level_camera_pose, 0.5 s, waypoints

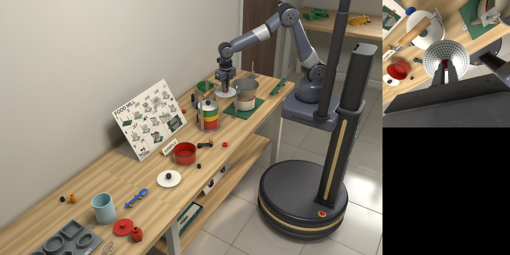R 136 915 1605, 0 100 0, 80 0 60, 11. Base. Camera 1182, -3 59 81, 100 5 0
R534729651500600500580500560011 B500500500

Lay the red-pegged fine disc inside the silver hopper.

R558729691500600499578500562000
